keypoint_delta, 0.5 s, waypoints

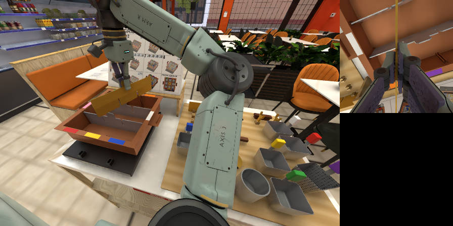R -167 202 398, -3 100 -3, -81 0 58, 2. Base. Camera 1341, 0 65 76, 100 0 0

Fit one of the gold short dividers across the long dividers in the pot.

R403513503501499506504500490 B500500500
